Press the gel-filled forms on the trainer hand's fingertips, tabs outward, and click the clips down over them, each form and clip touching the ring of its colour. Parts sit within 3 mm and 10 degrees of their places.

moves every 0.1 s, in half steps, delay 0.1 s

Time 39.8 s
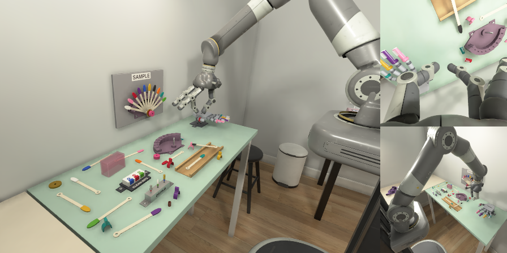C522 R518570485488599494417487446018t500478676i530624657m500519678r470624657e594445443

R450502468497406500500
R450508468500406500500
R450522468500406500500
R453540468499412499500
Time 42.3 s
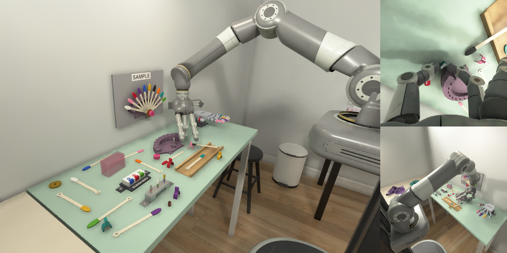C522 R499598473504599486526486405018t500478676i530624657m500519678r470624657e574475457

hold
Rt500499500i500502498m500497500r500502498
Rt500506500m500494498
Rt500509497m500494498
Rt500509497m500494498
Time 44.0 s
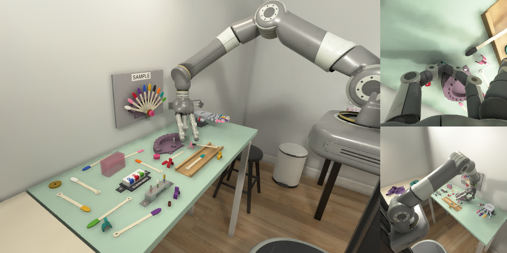C522 R499599473504599486527486405000t500489672i530626655m500508674r470626655e574475457

R510500521
R512502525
R512502525
R510500518
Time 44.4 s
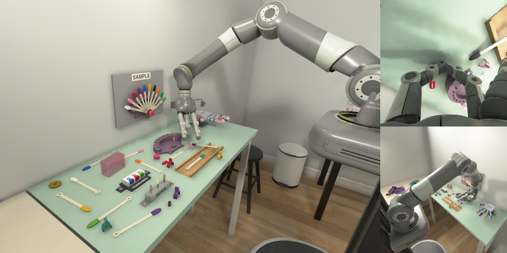C522 R501599478504599486527486405000t500490672i530626655m500508674r470626655e576476459

R507502513
hold
hold
R500500500
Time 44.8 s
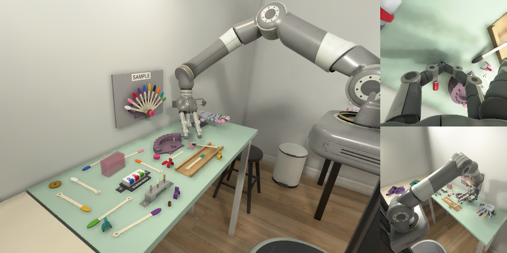C522 R503599481504599486527486405000t500490672i530626655m500508674r470626655e577476460

hold
Rt500496500m500504501
Rt500496499m500503500
hold
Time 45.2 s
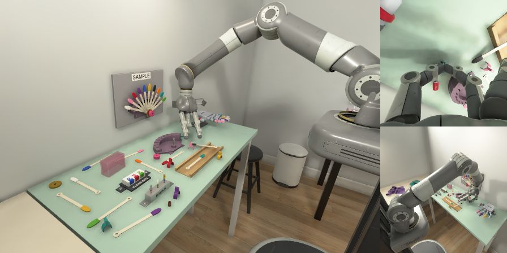C522 R503599481504599486527486405000t500490672i530626655m500509674r470626655e577476460

Rt500495500m500504500
R500500500t500494502m500505502
Rt500494504m500503502
Rt500496503m500500501
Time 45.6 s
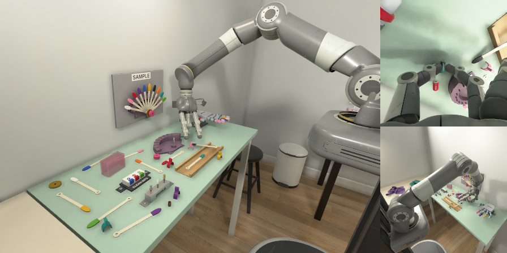C522 R503599481504599486527486405007t500484672i530626655m500514675r470626655e577476460

Rt500497503m500500501
Rm500500501
Rt500499501
Rm500501501
Rm500501501
Rm500501501
Ri500498501m500502501r500498502
R496500499501500501500t500503499i500497503m500497499r500497503
R490500496504500501500t500506498i500493506m500492497r500493506
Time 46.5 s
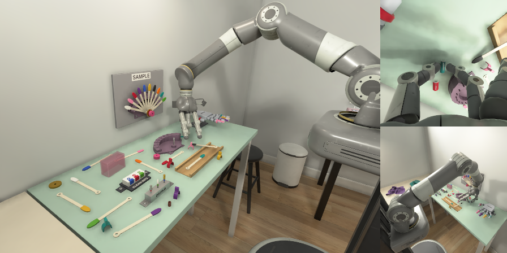C522 R502599481504599486526486405013t500480676i530625656m500516677r470626656e577476460

R490502496t500509497i500493506m500487495r500493506
R491500497503500500500t500508497i500493506m500489496r500493506
Rt500497502i500504496m500507503r500504496
Rt500495503i500506495m500511505
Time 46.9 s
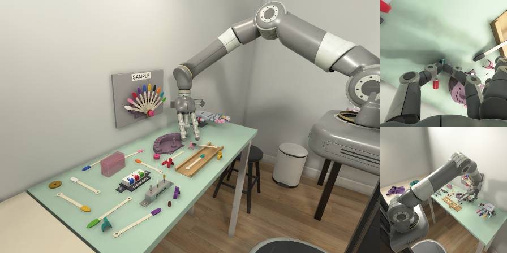C522 R500599480503599489526488404000t500486674i530618662m500507674r470618662e576476459

R500500500t500494503m500512505
Rt500497501m500505502
Rt500499500m500500499
R497502503m500498499
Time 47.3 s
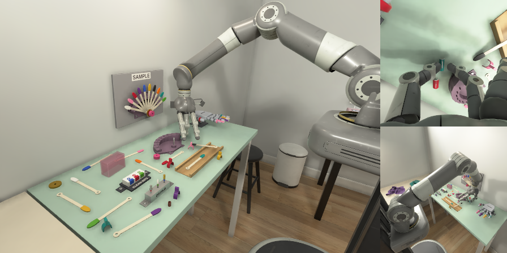C522 R500599480503599489526488404013t500481676i530625657m500518679r470624657e575476459

R494502506
Rt500499500
hold
hold
Rt500504500m500495500
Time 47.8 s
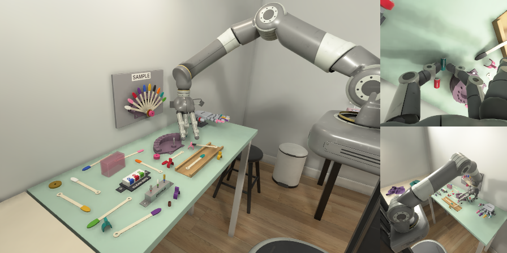C522 R500599481503599489526488404011t500482676i530625657m500517678r470624657e575477459

hold
Rt500504500m500495500
Rt500504500m500495500
Rt500504500m500495500
Rt500504500m500495500
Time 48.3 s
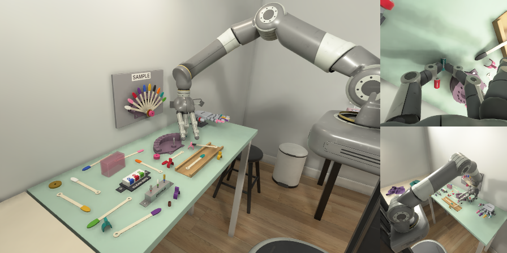C522 R500599481503599489526488404002t500486676i530625657m500511678r470624657e575477459

R500494500t500502499m500495498
R500480500t500508496i500495504m500486493r500497503
R503454503t500514493i500493506m500477487r500494505
R507422507500504500500t500516492i500493506m500475486r500493506
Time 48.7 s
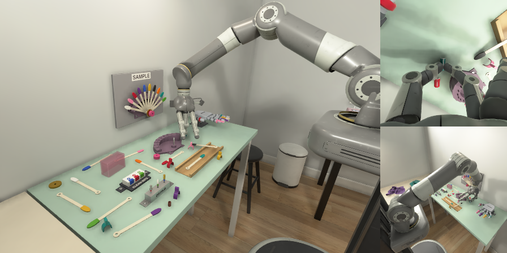C522 R500597481503599489526488404000t500487676i530624658m500509678r470624657e575476459

R526404522500512500500i500492506r500492506
R550400543497522500500i500492506r500492506
R573418565497534500500i500492506r500492506
R589450578496542499500i500492505r500492505
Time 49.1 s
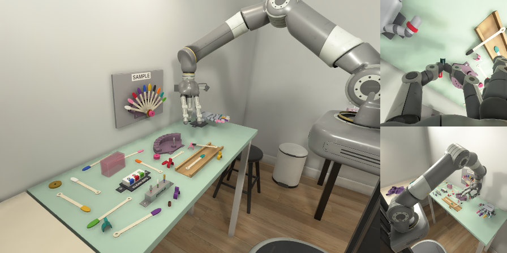C522 R505578486502599489518488402000t500488675i530614665m500508677r470615664e584464457

R596476585496546499500i500492505r500492505
R596492587496546499500i500492505r500492505
R598500586497544500500i500492505r500492505
R598502586497544500500i500493504r500492504
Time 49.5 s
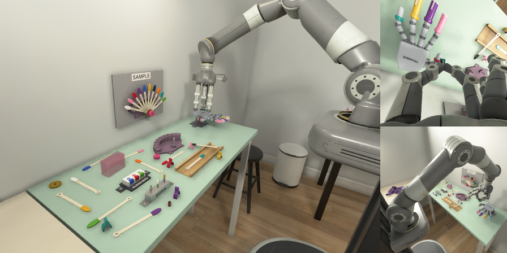C522 R526570504498599486484486402000t500488675i530605671m500508677r470606670e598457460

R591500579497542500500i500496502r500492504
R580500569497538500500
R559502551500528500500i500499500r500496502
R533502529500514500500
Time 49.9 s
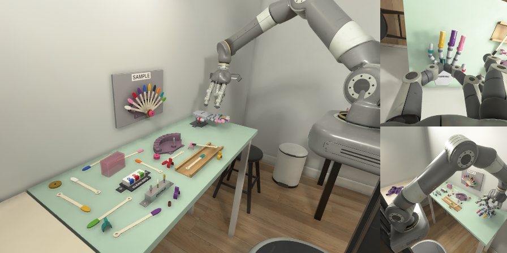C522 R546571522492599485454484413000t500488675i530599675m500508677r470597675e608457465

R514502511500506500500i500498501m500476487
Ri500497501
hold
hold
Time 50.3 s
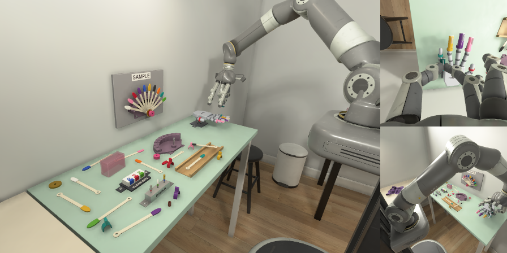C522 R551571526491599486447483417000t500488675i530597676m500508677r470595676e611457466

hold
R513506490499500496500
R525514483496500493500
R525524483496502493500
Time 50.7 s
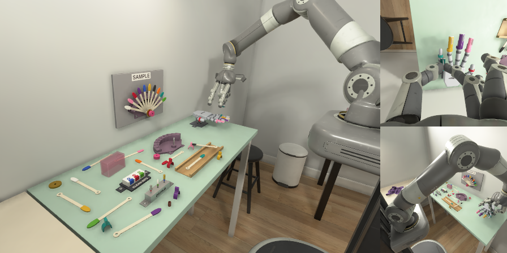C522 R552571525492599486447484417000t500488675i530595676m500508677r470595676e611457466

R521530487496502493500
R513534490
R506532497497500497500
R503526500
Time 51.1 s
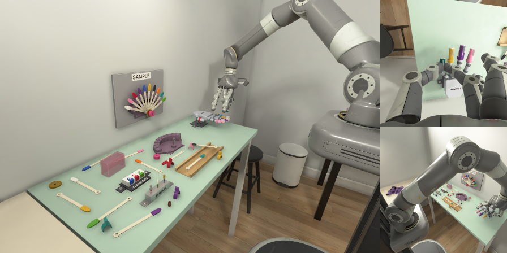C522 R556578521496598483446484418000t500488675i530595676m500508677r470595676e610458467

R499522501
R497516500
R499510501
R499506501
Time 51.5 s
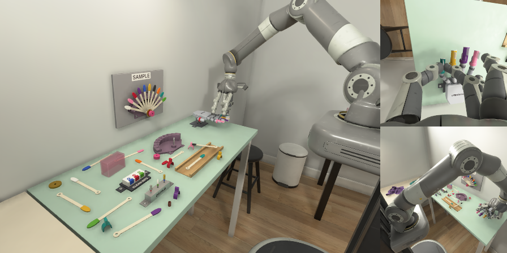C522 R556583522497598482445483418000t500488675i530595676m500508677r470595676e609461469

R500504500
R500504500
R500504500
hold
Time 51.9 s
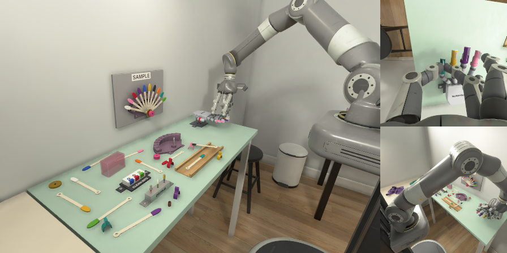C522 R556584522497598482445483418000t500489675i530595676m500508677r470595676e609462469

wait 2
R500500500t500508497m500487494
Rt500499500m500499500
R500498500t500498500m500501500
Rt500497500m500502500
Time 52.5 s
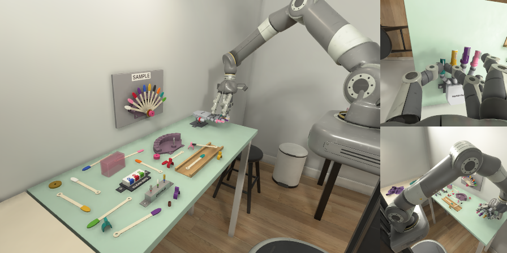C522 R556584522497598482445483418000t500488675i530595676m500509678r470595676e609462469

Rt500497500m500503500
R500498500t500495500i500508496m500506500r500508496
R500490500i500519490m500506500r500519490
R500478500t500497501i500520488r500520488
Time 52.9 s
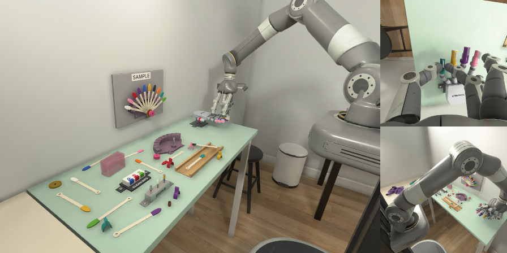C522 R556583522497598482446483418007t500483675i530599674m500513678r470599674e609461469

R500464494501500499500i500516489m500502500r500516489
R498456487503500500500i500511492r500510492
R491468469507500501500i500510492r500510492
R488486452510500501500
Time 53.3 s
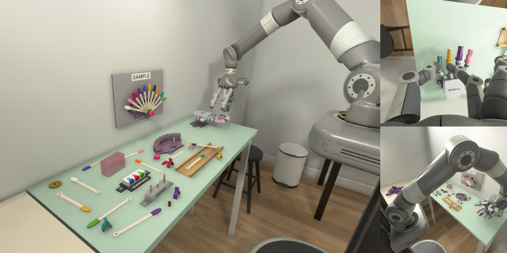C522 R556575520497599484445485418012t500481676i530619662m500516678r470619662e610457466

R485496441510498501500
R485498441511498503500i500502498
R489500459510500501500r500501499
R494500477
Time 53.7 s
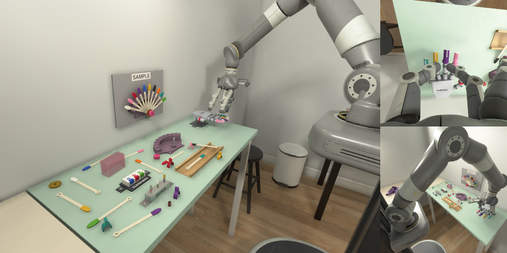C522 R553575508496600492446491416012t500481676i530624657m500516678r470624658e610448456

R497500492500500500500
hold
hold
R500510500501500499500t500505500m500495500
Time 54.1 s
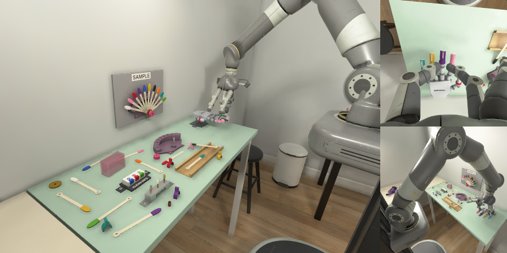C522 R552575506496600493446492416012t500481676i530625657m500516678r470624657e610446454

R500518500
R499524499501500499500t500506500m500495500
R500524500t500506500m500495500
R501522501t500505500m500495500
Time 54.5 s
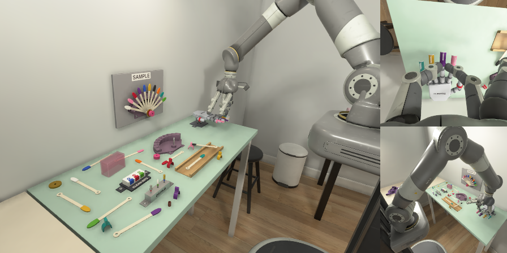C522 R552579506497600494446494416002t500486676i530625657m500512678r470625657e609447455

R501518501t500503499i500500501m500496499
R500514500t500508497i500495504m500488495r500495504
R500510500t500510496i500493506m500486494r500493506
R500508500t500504499i500490508m500495498r500493506
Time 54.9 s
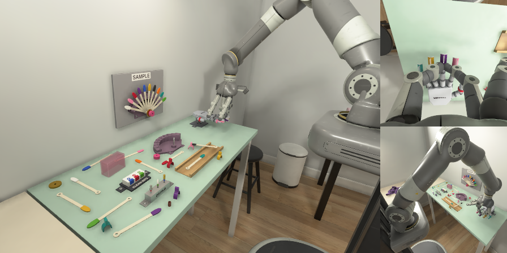C522 R552582506497600494446494416000t500489676i530625657m500509678r470624658e608449457

R501506499t500505498i500495504m500492497r500492506
R501506499i500501499m500492497r500492506
R500506500i500505496r500495503
Ri500507495r500499501
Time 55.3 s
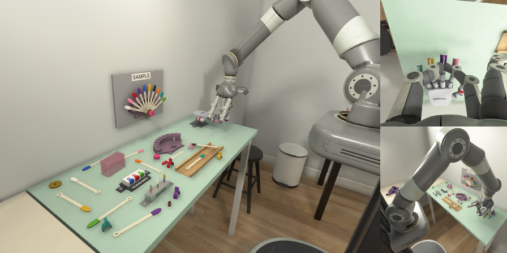C522 R552583506497600495446494416000t500490676i530611668m500509678r470613666e607450457

Rr500501499
Ri500506495r500502499
Rr500501499
hold
Rr500501499
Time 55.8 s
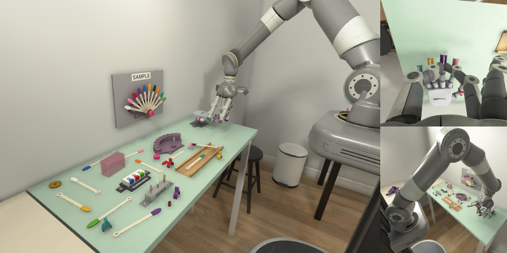C522 R552583506497600495446494416000t500490676i530615665m500509678r470614666e607450457

Ri500505496m500492497
R501498501t500502499m500495498r500503498
R501486501t500497500i500508493m500501499r500507495
R500472500t500494500i500509492m500505500r500509493
R499464499t500494500i500509492m500506500r500508494
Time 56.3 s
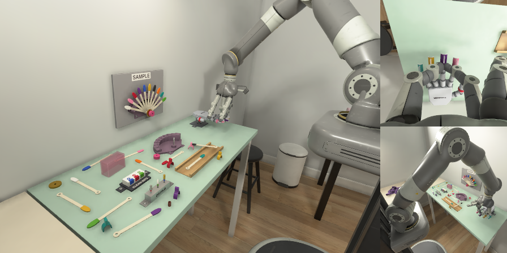C522 R552581506497600494446494416000t500488676i530617663m500510678r470619662e608449457

R493476496501496501500
R479494490501492504500i500505496m500502500
R450500477502482510500i500504496
R423500459500472517500i500502498
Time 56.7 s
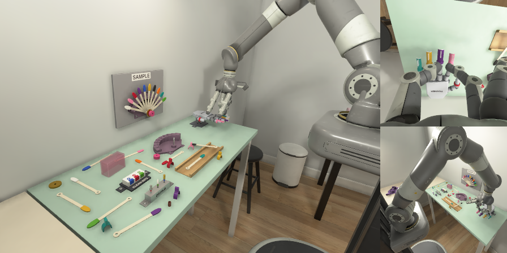C522 R550577505495600495449494414008t500483676i530623659m500514678r470624658e609447454

R403500445500462523500r500502498
R394502437499458524500e486512509
R389502437498456526500
R383500443496454527500
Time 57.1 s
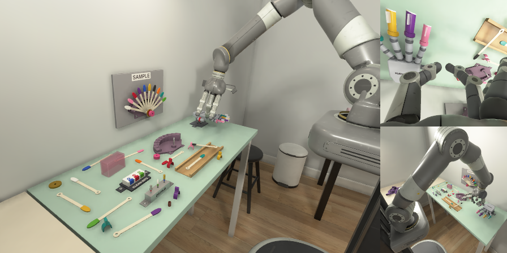C522 R526578492481598491479487403008t500483676i530625657m500514678r470623659e606449456

R379502455493454527500
R376506467491456524500
R384522482490460521500
R399538492492466520500
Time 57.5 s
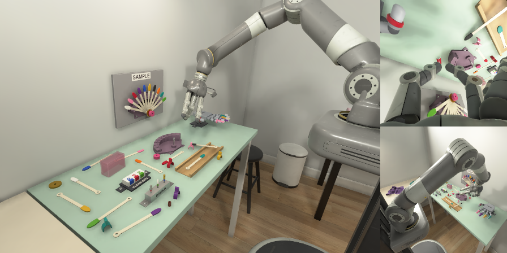C522 R499578482469592477516481403008t500483676i530625657m500514678r470623659e600461465

R435538498493478513500
R467526499496488507500
R489512500
hold
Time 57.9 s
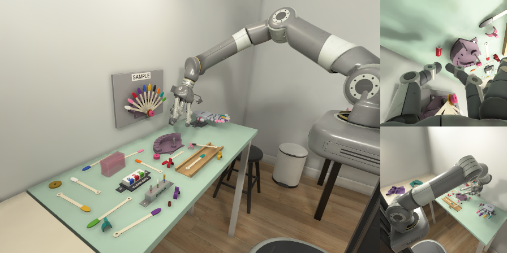C522 R486585481466589468533479408008t500483676i530625657m500514678r470623659e592478472

hold
R500500500
hold
R499506499
R497512500
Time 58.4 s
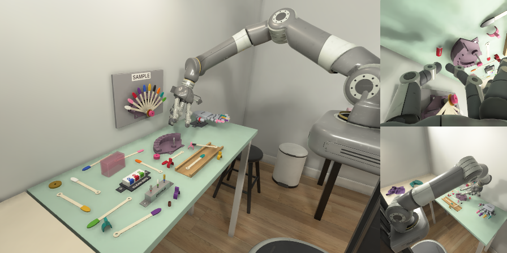C522 R486585481466588468532479408008t500483676i530625657m500514678r470623659e592478472

R494520500
R493526499
R494530497
R494532497
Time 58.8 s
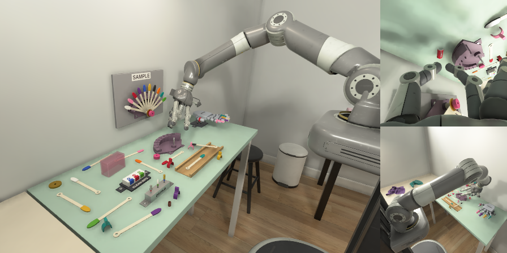C522 R485590481466588468532479408008t500483676i530625657m500514678r470623659e590481473

R494528497
R496524499
R497520500
R496516501
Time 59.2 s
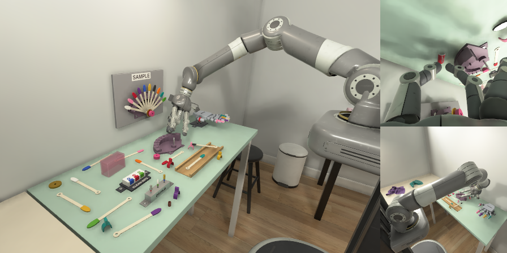C522 R484595481466588468533479408008t500483676i530625657m500514678r470623659e588485474

R497512500
hold
R501502499
hold
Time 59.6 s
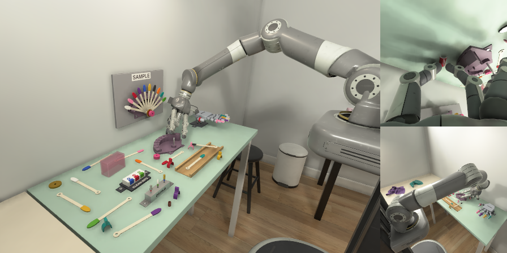C522 R483598481466588468532479408008t500483676i530625657m500514678r470623659e587487474

hold
Rt500505500m500495500r500502498
hold
Rm500495500
R500502500t500505500m500495500
R500494500t500503499i500499501m500494498r500502498
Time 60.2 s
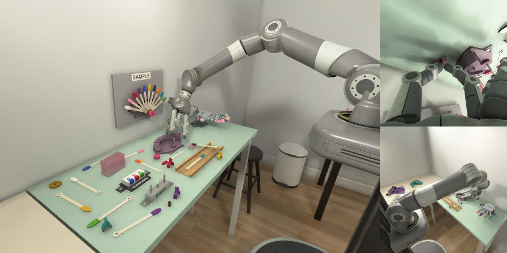C522 R483599481466588468532480408000t500487676i530625657m500511678r470622660e587487474

R503480500t500509496i500494505m500485493r500499501
R520452500501510501500t500513493i500493506m500478488r500495504
R544420501504522501500t500508496i500493506m500486493r500492506
R572400509504536501500t500506497i500492506m500489495r500491507e584384476
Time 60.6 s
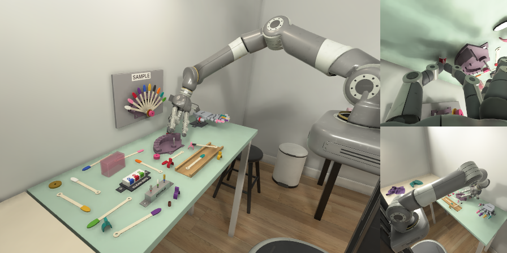C522 R484596481465588469531479407000t500489676i530622659m500509678r470620661e590482473

R595402520504548499500t500508496i500492506m500486493r500492506e611388474
R607420536504556499500t500511495i500492506m500482491r500492505e613402467
R603450558506560500500t500513494i500492505m500480490r500496503e580416452
R593476570506560497500t500514493i500492505m500478488r500497502
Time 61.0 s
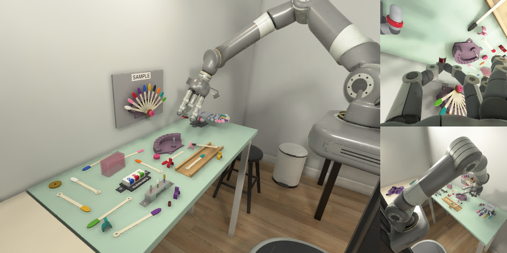C522 R505573486456589488495484401000t500489675i530612667m500508678r470610669e613457467

R580492569506554497500t500515493i500493504m500477488r500496502
R565498554506544497500i500493504m500476487r500499501
R542500532503526497500t500515493i500494503r500499501
R517500514501512499500i500495502r500497501
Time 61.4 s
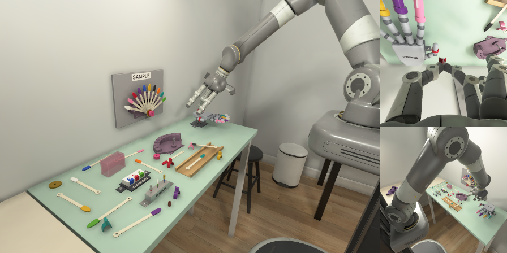C522 R523570500457590510455489411000t500489675i530603673m500508677r470605672e619445455

Rt500514493i500496502m500478488r500499500
R500500500t500509496i500495502m500485493r500501499
Rt500506498i500495502m500490496
hold
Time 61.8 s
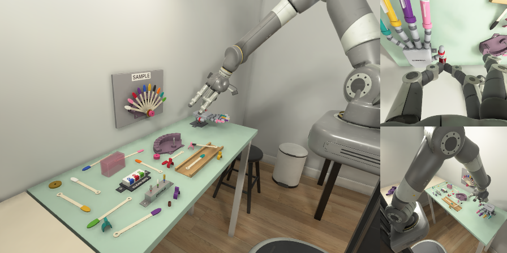C522 R525570502458590513450489414000t500489675i530597675m500508677r470600675e618444454

R503506500499500499500i500499500r500507496
R504522499490498499500t500507497
R507536498486498500500
R507544501484500502500
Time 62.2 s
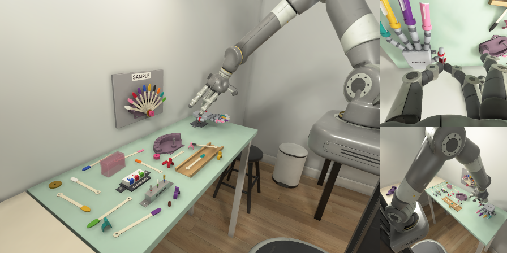C522 R526572502459590510451487414000t500488676i530594676m500509678r470604673e619445456

R501540499489500500500
R499530499494498500500
R499520501
R500514503
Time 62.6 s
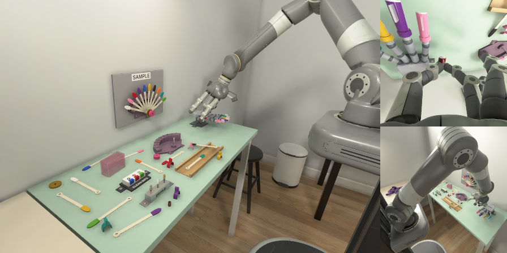C522 R526581502458591502452480415000t500488675i530594676m500509678r470606671e620452464

R499510501
hold
R499506501t500508497m500487494
Rt500510495m500484492
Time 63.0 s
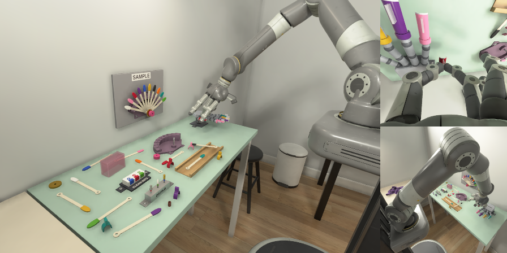C522 R526583502458591502452480415000t500489675i530594676m500509678r470607671e620454465

Rt500512495m500481491
Rt500513494m500479489
Rt500514494m500476488
Rt500515493m500475487
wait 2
R500502500t500509496m500485493
R500500500t500502499m500497499r500501500
Rt500499500m500501500
Rt500497500m500502500
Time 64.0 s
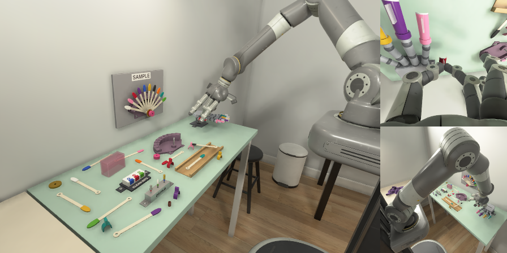C522 R526583502458591502452480415000t500489675i530594676m500509678r470607671e620454465

Rt500496500m500503500
R500498500t500494500i500506498m500505500r500503499
R500486500t500494500i500516492m500505500r500510493
R500468497t500496501i500517491r500512491
